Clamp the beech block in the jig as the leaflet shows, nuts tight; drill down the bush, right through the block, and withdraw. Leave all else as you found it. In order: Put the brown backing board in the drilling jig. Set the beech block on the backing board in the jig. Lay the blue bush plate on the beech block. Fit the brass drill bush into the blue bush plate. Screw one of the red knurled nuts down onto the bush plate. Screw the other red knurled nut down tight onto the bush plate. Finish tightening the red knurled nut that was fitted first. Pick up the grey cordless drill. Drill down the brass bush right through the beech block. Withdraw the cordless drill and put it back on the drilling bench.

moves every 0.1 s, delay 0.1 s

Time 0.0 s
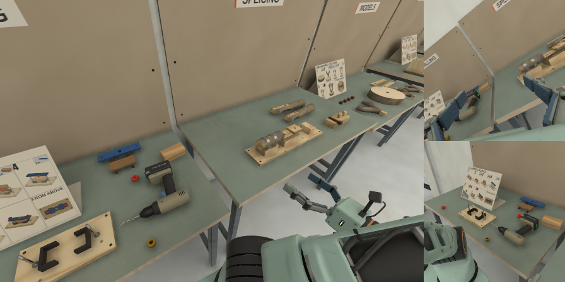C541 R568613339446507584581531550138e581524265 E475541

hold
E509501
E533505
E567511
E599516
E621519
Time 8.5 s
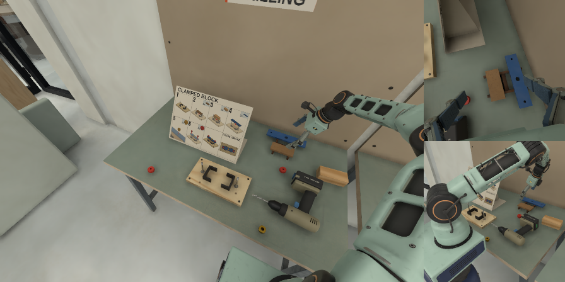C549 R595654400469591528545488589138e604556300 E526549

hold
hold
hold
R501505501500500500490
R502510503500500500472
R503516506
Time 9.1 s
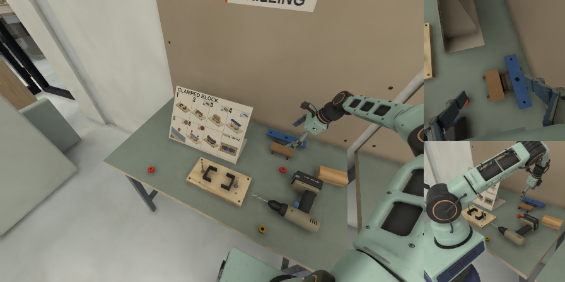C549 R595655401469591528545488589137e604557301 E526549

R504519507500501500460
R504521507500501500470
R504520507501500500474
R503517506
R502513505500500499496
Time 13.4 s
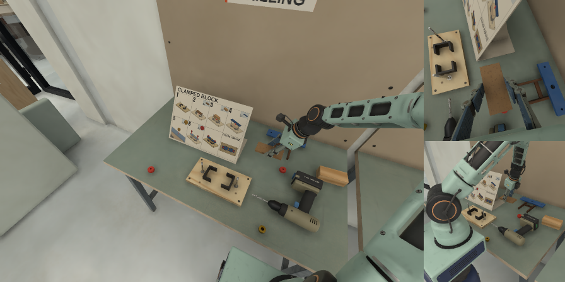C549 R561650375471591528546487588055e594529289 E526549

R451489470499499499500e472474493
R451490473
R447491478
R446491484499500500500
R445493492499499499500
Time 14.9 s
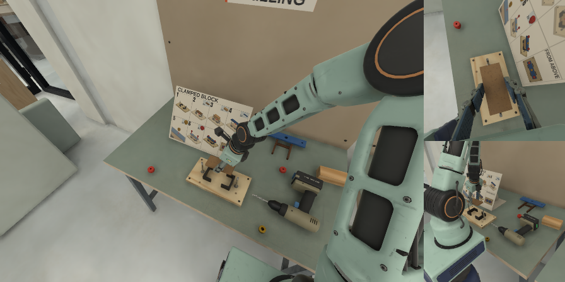C549 R506650358473593526544488589055e554514297 E526549

hold
hold
R500506500
R499512500
R499517500500501501500
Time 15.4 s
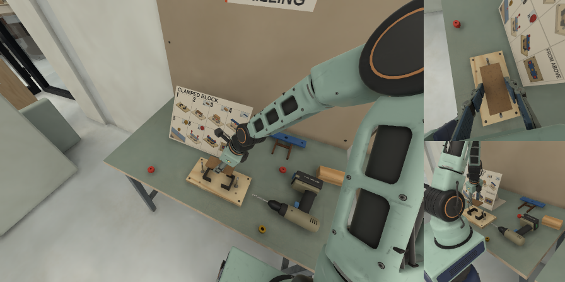C549 R506653358473593526544488589055e554515298 E526549

R499519500
R499520499
R500518500
R500516500
R500514500
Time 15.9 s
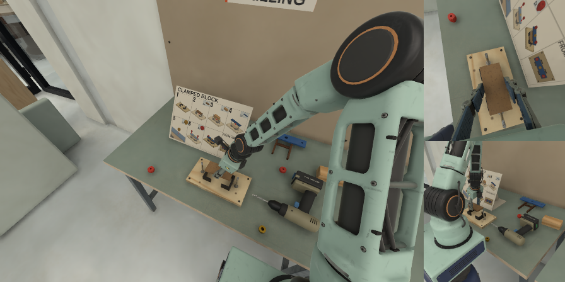C549 R506663358472592526545489589055e551520305 E526549

R500510500
R500505500
hold
hold
R500500500
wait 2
R501505500
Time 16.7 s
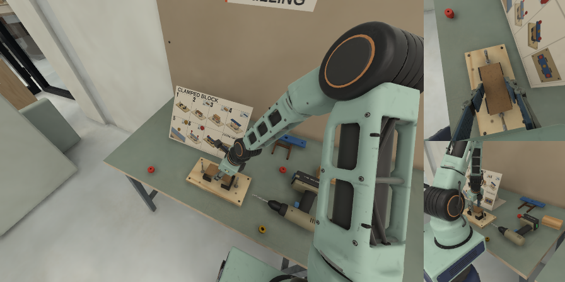C549 R506667358472592526545488589055e550523308 E526549

R501509500499500500500
R500509500
R500507500
R500505499
R500504500
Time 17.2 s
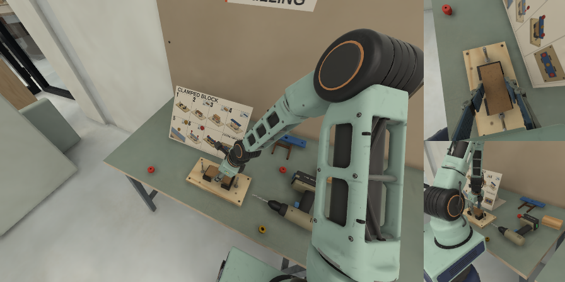C549 R506670358472593525545489589055e550526310 E526549

R498502501
R497501502
R498501501501500501500
R500502500502500502500
R501502499502500503500
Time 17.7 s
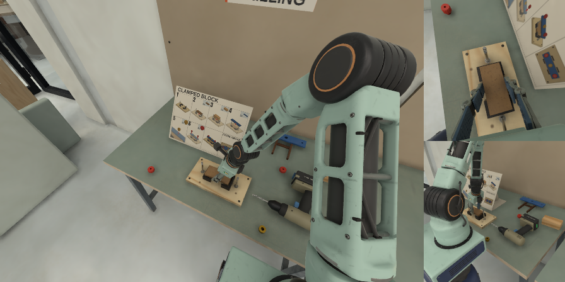C549 R505672358472592526545489589055e549527311 E526549

R501501498501500503500
R500500497500500502500
R500501496
R500501497497500502500
R500502499494500503500
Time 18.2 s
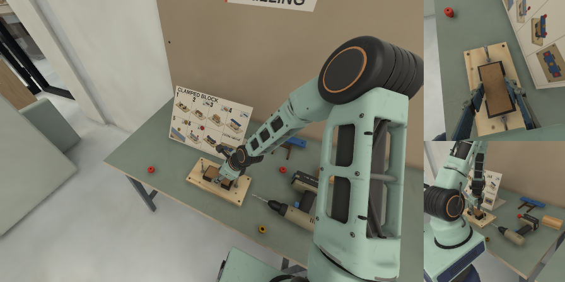C549 R505673357468591528545489588055e553529312 E526549

R501503502493500503500
R502504502494500503500
R502505502
R502507502
R501510502
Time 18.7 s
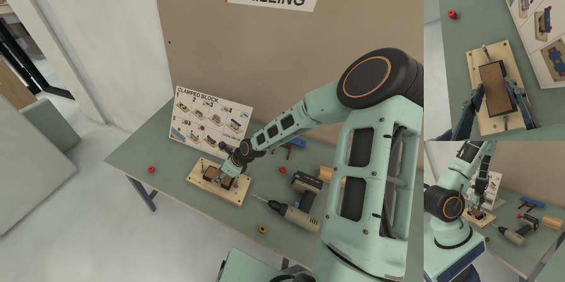C549 R506673358463591519546500589054e564534313 E526549

R501513501
R501515501
R501513501
R500509500
R500505500
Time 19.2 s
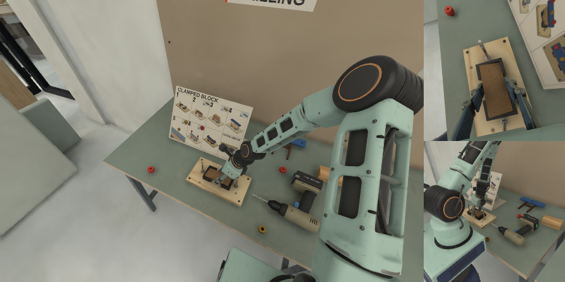C549 R506677358463591518545500589055e565537315 E526549

hold
hold
R500503500499501499520
hold
hold
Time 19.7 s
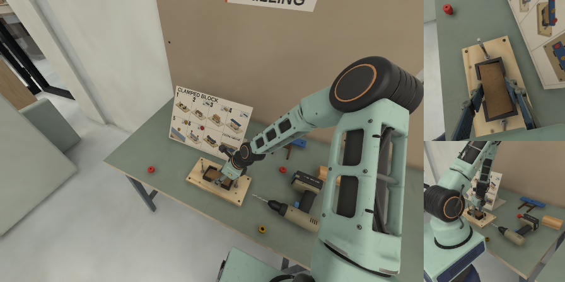C549 R506678358463591519545500589060e564537316 E526549

hold
R500501500500500500500
hold
hold
hold
R500497500
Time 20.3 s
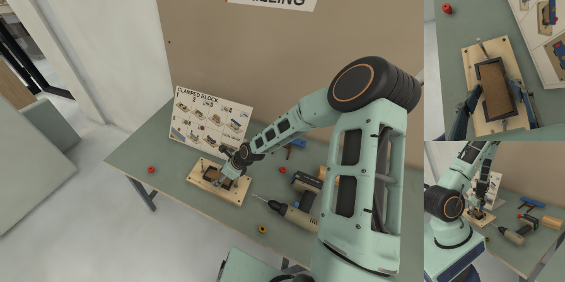C549 R506679358464591519546500589074e563537316 E526549

R500492500500500500497
R500487499501500501500
R500485499502499503480
R501488498502499505500
R500493497502500506468
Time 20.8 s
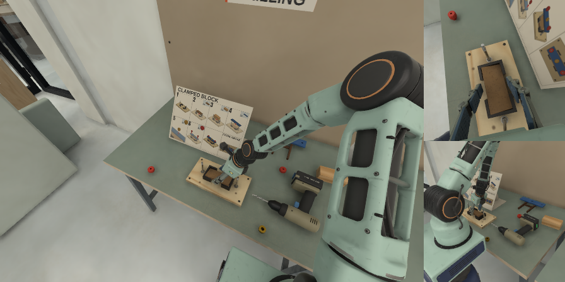C549 R506673357461590520545500589060e566534313 E526549

R499496497503500507500
R499497498504499507479
R501497501504500506500
R502497502503500505491
R502498504502500503500
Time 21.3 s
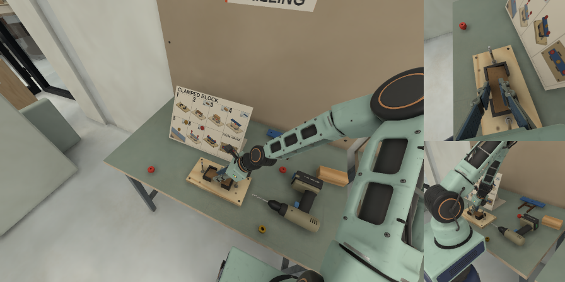C549 R506671355451584524544501590023e580539310 E526549

R502499504502500502500
hold
hold
R502501505501501499500
R502503505
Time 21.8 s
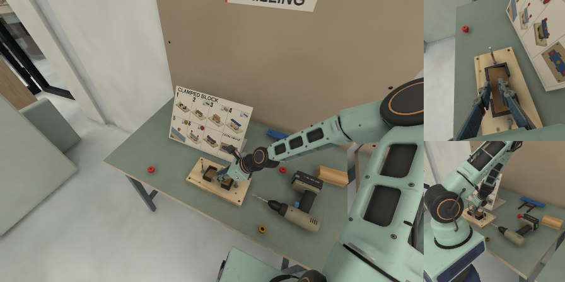C549 R506671355448582524544501590022e585542308 E526549

R502505506
R502506506
R503506507502501499500
R503506508
R503506508
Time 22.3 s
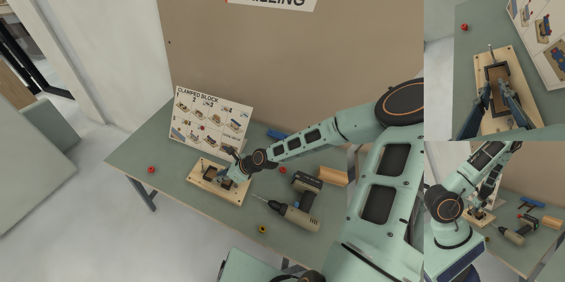C549 R506673355448582524544501590023e585543310 E526549

R503505509
R503505510503502500506
R504506510
R504505511502502499500
R504506511
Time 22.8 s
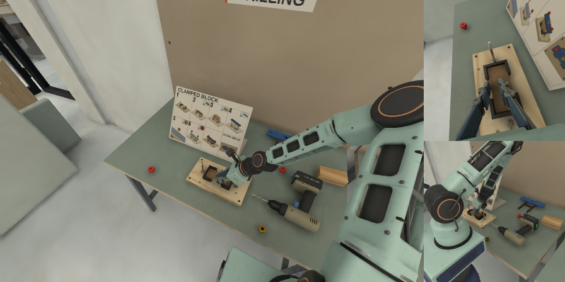C548 R505675355448582526544500590023e585545311 E526549

hold
hold
R496501497498498501510
R496501496500500500500
R498501498501500500497
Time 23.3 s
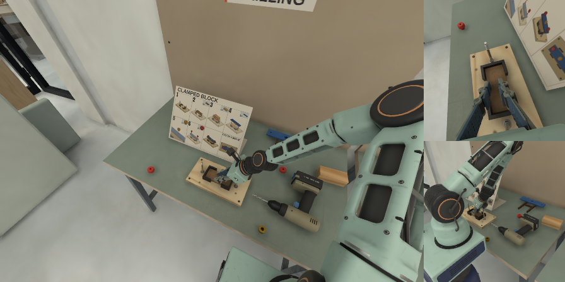C549 R506675355448582526545500589025e584545310 E526549

R500501501501500500490
hold
R500500501499500500510
R500498501
R501495501500500500523
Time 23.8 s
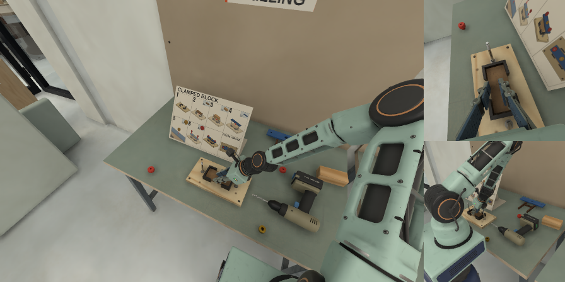C549 R506675355449582526545500589028e584545311 E526549

R501491502
R500488502500500500522
R500489501
R501492501500500500505
R501496501
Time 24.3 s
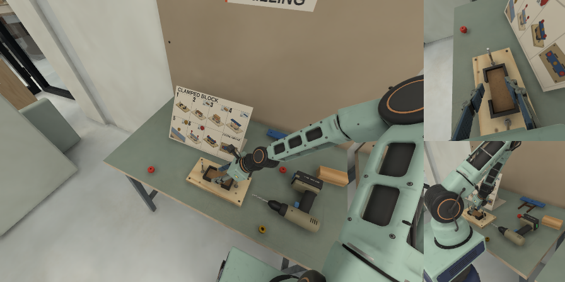C549 R506670356449582526545500589059e584541308 E526549

R500498501
hold
hold
hold
R500500500499500500511
hold
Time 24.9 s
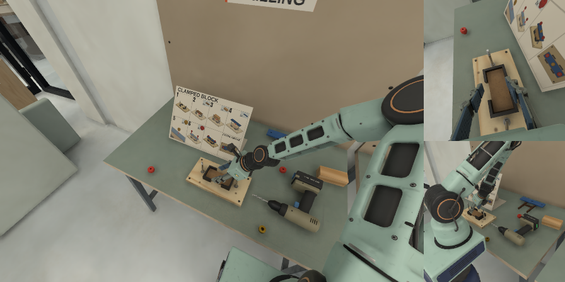C549 R506669356449582526545500589060e584541308 E526549

hold
hold
hold
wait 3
R500488500
R501473500
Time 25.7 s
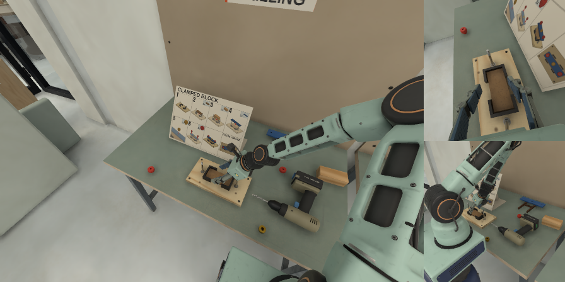C549 R506668356449582525545501589071e584541307 E526549

R508460500501499499500
R517453500503497498500
R529457501509490493500
R537466501514483488500
R540475502515480486500e512484465
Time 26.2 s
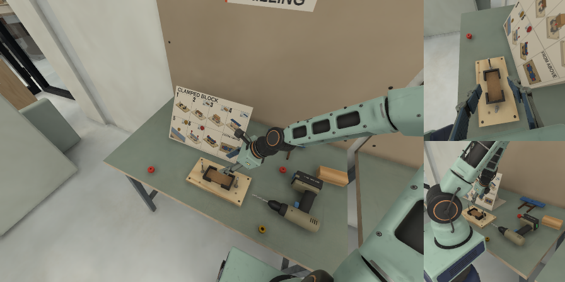C549 R516646357453583529535488593071e587526292 E526549

R540482502514479485500e511489470
R539487502514479483500e506490475
R537489502514480482500
R535491502512481482500
R535493503511480482500
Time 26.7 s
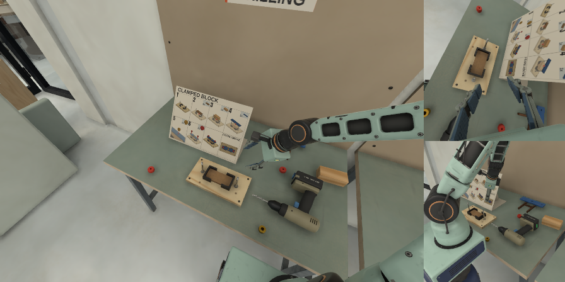C549 R537637358467587537489458590071e591518275 E526549

R534495502510480481500
R533495502509481480500
R531496502508481480500
R531498502507480479503
R532499502506481479500e483489498
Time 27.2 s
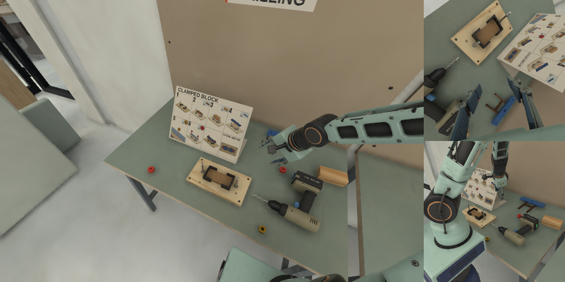C549 R556635359485589543442457569071e587512268 E526549

R531499502505481478500e480489500
R531500501503481478500
R530501502502481477500
R531502502500482477500
R530502502497481477500
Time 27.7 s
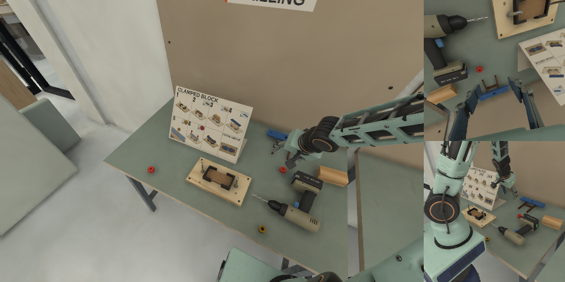C549 R573635360505588548408485537074e576507269 E526549

R531503501495481479500
R531505501492481480503
R531506501489481481500
R530507502487481482500
R531508501485481483500e519515512
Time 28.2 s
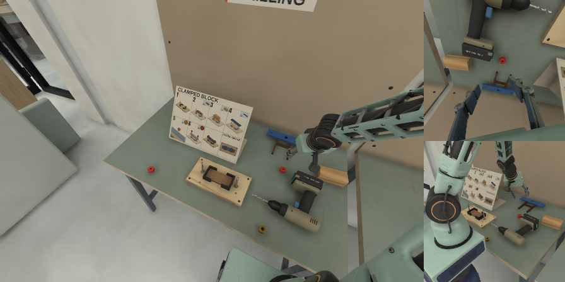C549 R590638361522589540403525499077e577509274 E526549

R530509501483481485500
R531511501482480487500
R532512501482480489500
R533513501482480490500
R534513501481479491500
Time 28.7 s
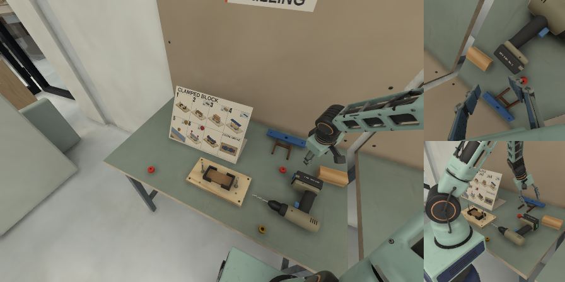C549 R607644361533592521421539453077e588518281 E526549

R534515502481479492500
R536517501480479493500
R539520501480479494500e518533516
R539522502482480496500
R534524502487485498500
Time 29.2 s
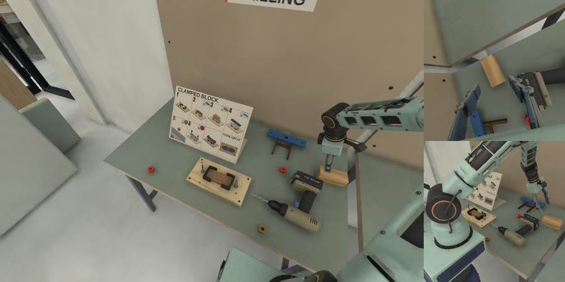C549 R628653362540592501452522415077e598534290 E526549

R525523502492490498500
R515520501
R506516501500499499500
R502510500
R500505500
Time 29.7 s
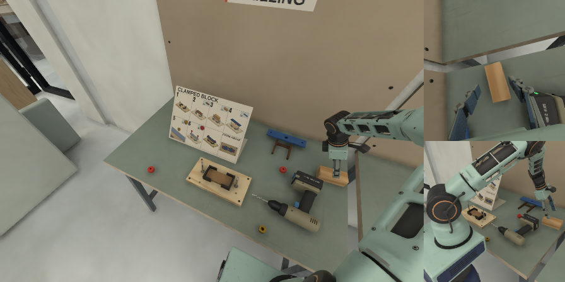C549 R638664362542591495464512408077e602546296 E526549

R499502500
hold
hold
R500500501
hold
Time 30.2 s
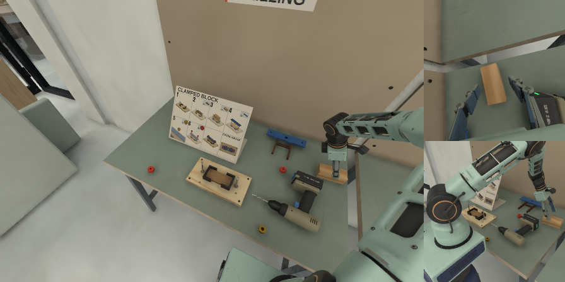C549 R637665362542591496464513408077e602547296 E526549

hold
hold
R502500508
R504500517499501501500
R504501521499502501500
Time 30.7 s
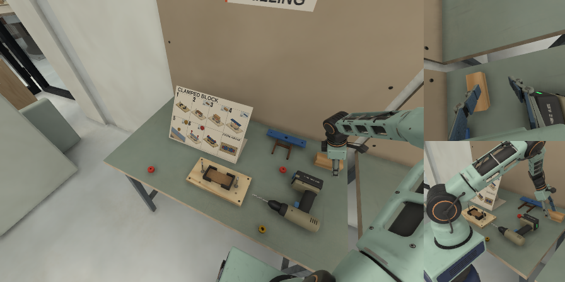C549 R638665365542591496463513408077e602548297 E526549

R504501521500502500500
R503500515
R502500508
R501500503500500500500
R501500501
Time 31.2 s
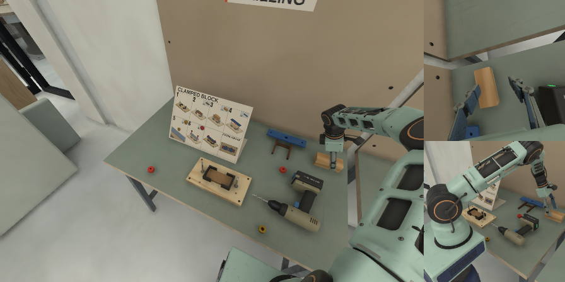C549 R639666372541591494461512409077e601555303 E526549

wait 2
R500500500
hold
R500500502
R502500508500501500500e501508502
R503500515
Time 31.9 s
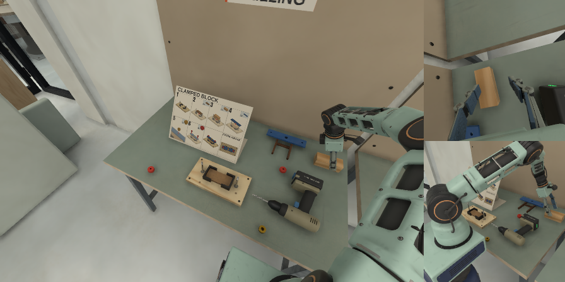C549 R640666373541591494461512409077e600555303 E526549

R504501518500501500500
R504500519501501499500
R503500513
R502500507
R501500503
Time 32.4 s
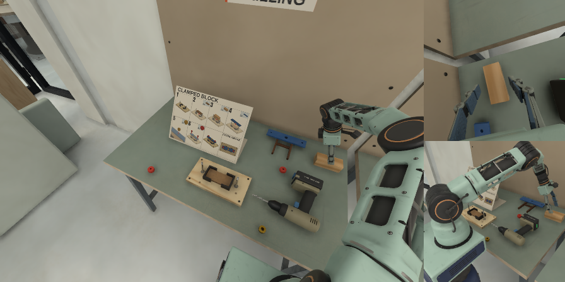C549 R642666381541591493459512410077e598563308 E526549

R500500502
R500500501
hold
hold
R504506498
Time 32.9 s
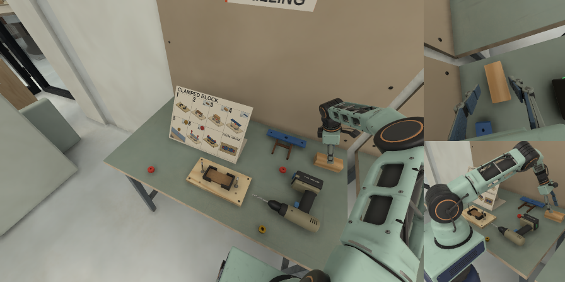C549 R642666382542591494459512409077e598564309 E526549

R507512497
R507518496
R505520496
R504519498
R502517500
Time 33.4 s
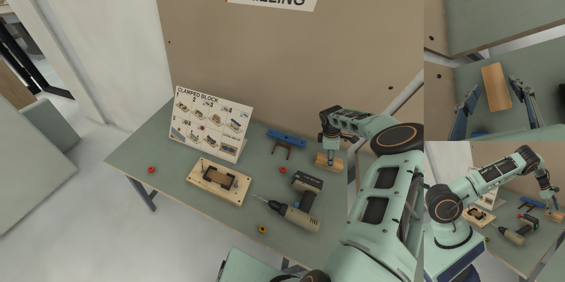C549 R645674381542591493459512409077e599568309 E526549

R500512500
R500507499
R500503499
R500501500
hold
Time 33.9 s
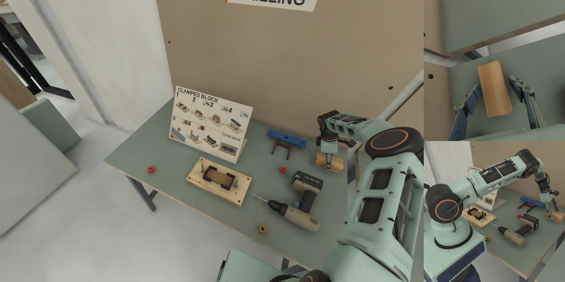C549 R645679380542591494459512409077e599572310 E526549

R500500500500499501466
hold
R500500500500500500500
hold
hold
hold
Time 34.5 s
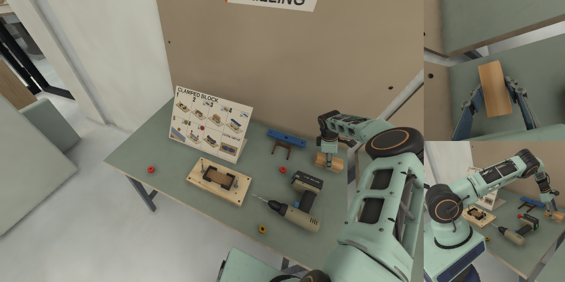C549 R645679380541591494460512409055e599572310 E526549

hold
R500500501500500500500
hold
hold
R500488500
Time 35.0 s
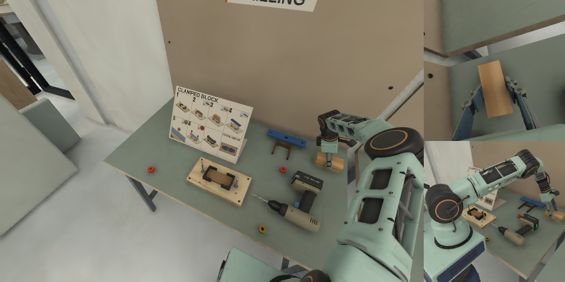C549 R645679380541591493460511409054e599572310 E526549

R498474500e503482493
R490459498502503500500e502468488
R478452496505507500500e498456486
R466454494511514501500
R460462492515521503500
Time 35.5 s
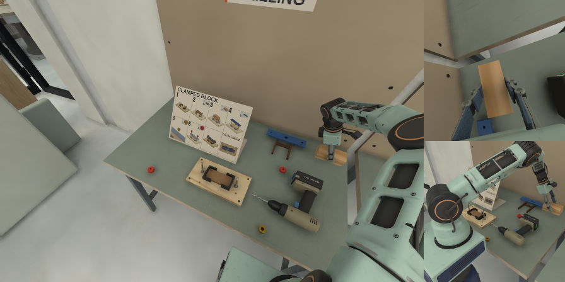C549 R638661380541591497453518413054e599558305 E526549

R458471492517523504500
R458477493517524505500
R459480494517524506500
R460482494517524507500e489471483
R462484494517524508500
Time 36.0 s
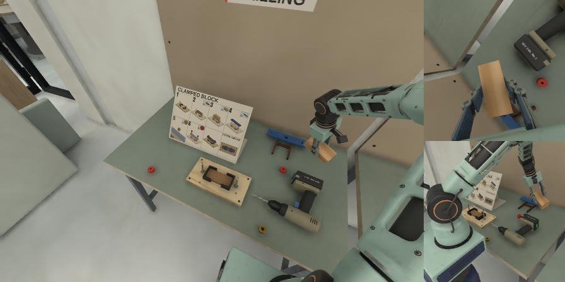C549 R616646376536593511421536451054e593534295 E526549

R463486494516524509500
R463488494515523510500
R464489495515523511500
R464490495515523512500
R465491494514523513500
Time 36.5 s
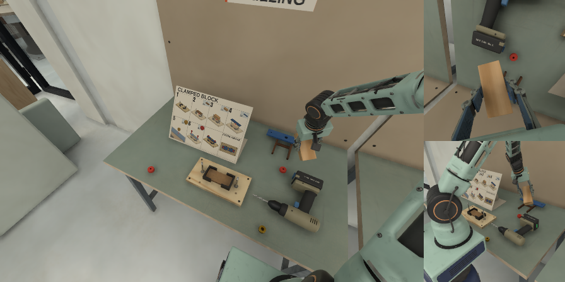C549 R595639373527593526404527502054e584520287 E526549

R465493494512523515500
R465494494511523516500e488487490
R465495494509523516500e488489491
R465496494507523517500
R464497494505523518500
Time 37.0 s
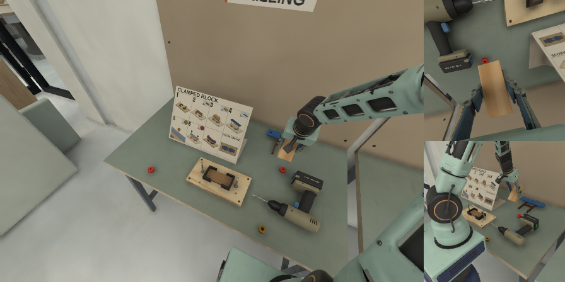C549 R576636369514592536412495547054e575511281 E526549

R465499494504523518500
R464500494502523518500
R463501494500523518500
R463502494498523518500
R462503493497523518500
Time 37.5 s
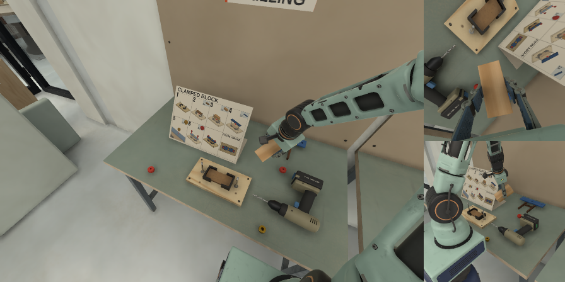C549 R555636366499593537449467579054e569508279 E526549

R461505493496523518500
R460506493495523518500
R459508493494523517500e497505511
R457510493493523516500e494505514
R454513492492524515500e487506518
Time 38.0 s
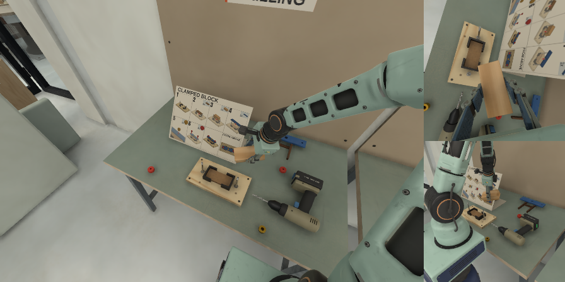C549 R533639362483593532501468595054e566509283 E526549

R453516491491524514500e482507520
R453522491491521512500
R456527493493517510500
R469529495496510506500
R483529496
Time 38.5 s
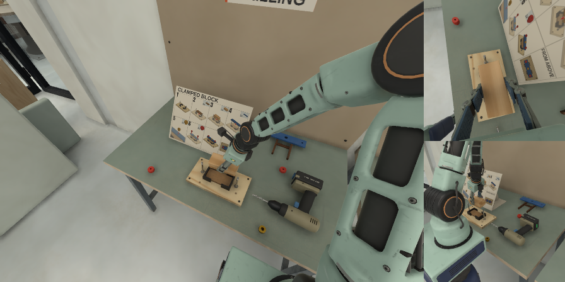C549 R508652358473593526543487590054e556514296 E526549

R493524498
R498517500
R500509500
R501504500
hold
